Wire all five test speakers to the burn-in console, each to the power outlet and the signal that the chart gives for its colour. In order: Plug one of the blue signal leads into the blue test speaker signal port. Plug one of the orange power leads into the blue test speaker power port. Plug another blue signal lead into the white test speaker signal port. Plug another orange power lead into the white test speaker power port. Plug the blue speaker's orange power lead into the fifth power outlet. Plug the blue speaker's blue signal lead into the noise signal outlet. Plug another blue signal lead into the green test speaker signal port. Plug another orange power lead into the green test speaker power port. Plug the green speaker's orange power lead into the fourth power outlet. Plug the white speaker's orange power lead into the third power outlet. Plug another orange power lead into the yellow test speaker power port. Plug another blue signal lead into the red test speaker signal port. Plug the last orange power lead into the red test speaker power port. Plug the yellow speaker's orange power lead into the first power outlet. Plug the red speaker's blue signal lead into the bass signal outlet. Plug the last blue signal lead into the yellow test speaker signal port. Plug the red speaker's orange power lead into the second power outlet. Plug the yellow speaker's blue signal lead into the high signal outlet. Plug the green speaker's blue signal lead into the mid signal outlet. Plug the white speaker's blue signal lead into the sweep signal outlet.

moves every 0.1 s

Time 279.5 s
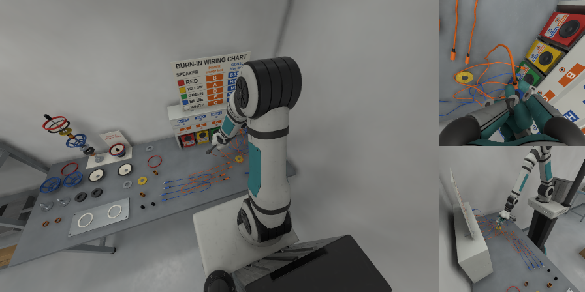C553 R496682391483587546515456589025t500537564i484513580m514511644r494502639l513502577e522539313

R501499504502495499500
R501499504502495499500
R503500511505490496500
R506502523511480492500
R509503532514472489500
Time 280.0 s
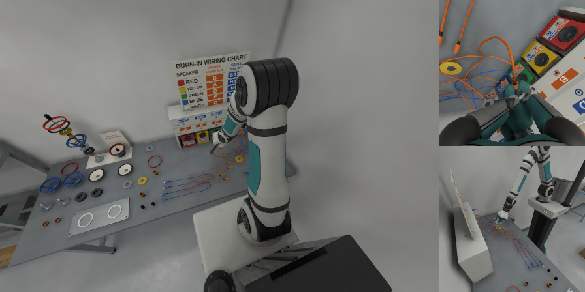C553 R497682397480584550495448585024t500536563i484513580m514511644r494502639l513502577e523541317

R511505536516469488500
R512506538516468489500
R510506537514472492500
R506504535510479495500
R501502529505487497500
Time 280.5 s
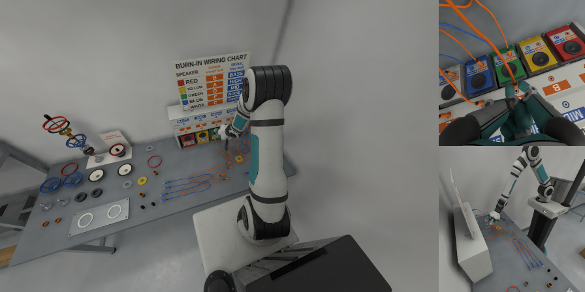C553 R501685417465575556447435555025t500537564i484513580m514511644r494502639l513502577e528550330

R498500523502493498500
R498499516501497499500
R498498510
R499498504
hold
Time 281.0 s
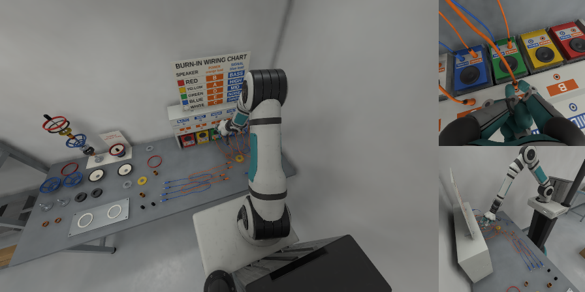C553 R500685425463575555442435550024t500536563i484513580m514511644r494502639l513502577e528554334

hold
hold
hold
hold
R499498501502501502500
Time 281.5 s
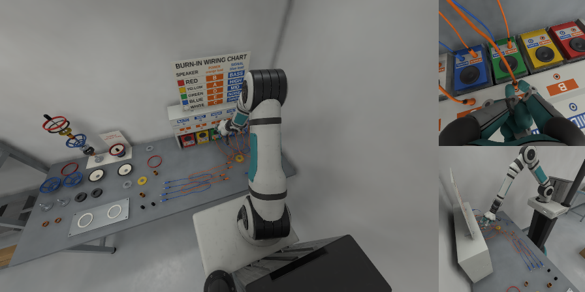C553 R500685425463575555443435550025t500537564i484513580m514511644r494502639l513502577e528554334

R499498503503502503500
R499498505503502502500
R499498506
R498498505
R498499504
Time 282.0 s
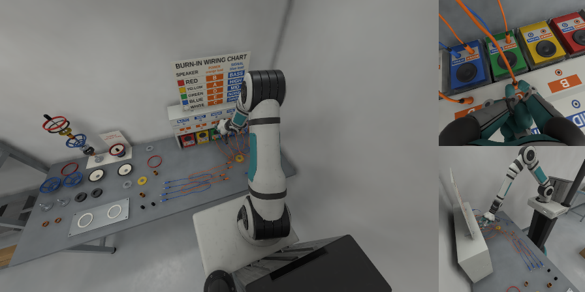C553 R499685428462572558446432549024t500537563i484513580m514511644r494502639l513502577e528555335

R499499504
R499498505
R500498503
R500498501
R501499501
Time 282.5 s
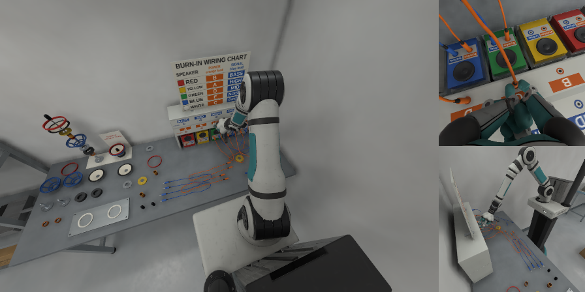C553 R498684430462572558445432549024t500537564i484513580m514510644r495501638l513502577e527555336

hold
hold
hold
R500499501
R500499503
